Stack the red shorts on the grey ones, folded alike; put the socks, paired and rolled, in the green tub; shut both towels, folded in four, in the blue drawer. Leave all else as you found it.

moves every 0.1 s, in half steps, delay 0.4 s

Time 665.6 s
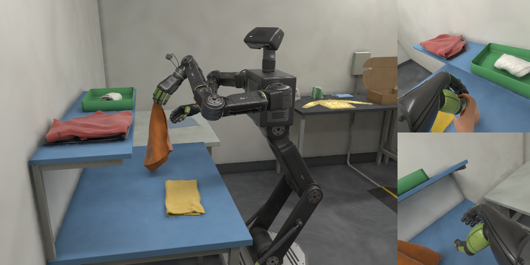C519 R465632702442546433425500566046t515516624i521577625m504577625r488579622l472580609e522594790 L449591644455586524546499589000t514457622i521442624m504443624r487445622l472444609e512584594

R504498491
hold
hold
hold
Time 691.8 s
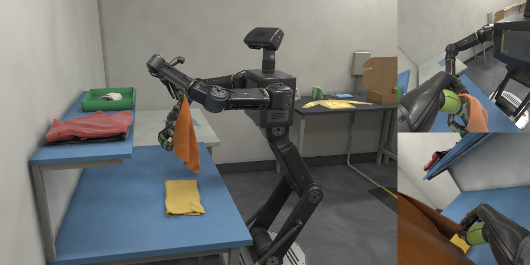C519 R465644637546542422414500449001t515539624i521555626m504554625r488549622l473551609e495597750 L478587640538592504489509401000t516457622i521442624m504443623r487445622l472444609e515577587

hold
hold
hold
hold
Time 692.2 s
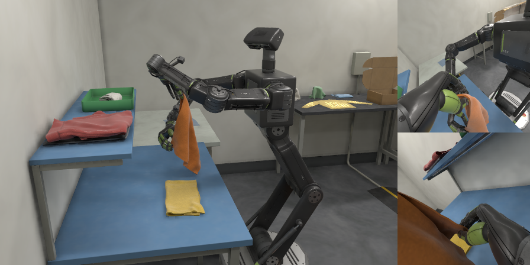C519 R465644637546542422414500449001t515539624i521555626m504554625r488549622l473551609e495597750 L478587640538592504489509401000t516457622i521442624m504443623r487445622l472444609e515577587

hold
hold
hold
hold
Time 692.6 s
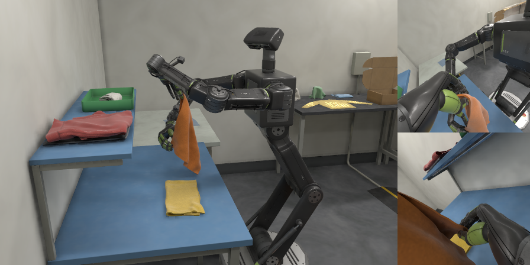C519 R465644637546542422414500449001t515539624i521555626m504554625r488549622l473551609e495597750 L478587640538592504489509401000t516457622i521442624m504443623r487445622l472444609e515577587

hold
hold
hold
hold
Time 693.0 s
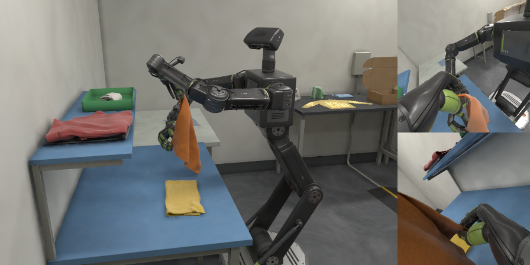C519 R465644637546542422414500449001t515539624i521555626m504554625r488549622l473551609e495597750 L478587640538592504489509401000t516457622i521442624m504443623r487445622l472444609e515577587

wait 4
Re496488492
hold
Re495478489
Re493472485
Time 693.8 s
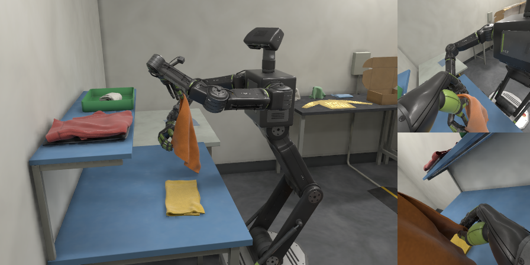C519 R465644637546542422414500449001t515539624i521555626m504554625r488549622l473551609e495597750 L478587640538592504489509401000t516457622i521442624m504443623r487445622l472444609e515577587

Re493474483
Re495476486
Re494474484
R504492508504502501500 L504494501499496502500
